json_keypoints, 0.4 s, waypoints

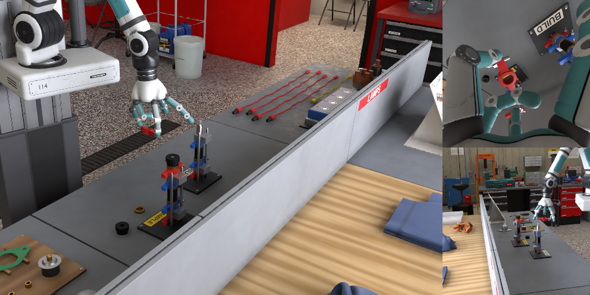R 416 165 1040, 11 4 -99, 95 29 12, 126, tips 0 -49 146, 108 -35 132, 67 93 132, -30 39 148, 20 6 93. Camera 1576 -612 1670, -66 60 -44, 65 75 5
{"arm": {"points": [402.4, 160.5, 1159.3, 346.7, 143.5, 1031.5, 485.2, 186.2, 1048.8], "thumb": [0.0, -49.2, 146.2], "index": [108.1, -34.8, 131.6], "middle": [67.2, 92.7, 131.6], "ring": [-29.9, 39.1, 147.8], "little": [20.0, 6.5, 93.2]}}

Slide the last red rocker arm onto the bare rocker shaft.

{"arm": {"points": [398.1, 218.6, 1181.8, 358.8, 243.3, 1053.4, 485.9, 225.6, 1077.4], "thumb": [0.0, -33.5, 142.2], "index": [108.5, -34.9, 131.3], "middle": [67.1, 92.6, 131.7], "ring": [-22.1, 19.0, 142.7], "little": [19.9, 6.5, 93.1]}}
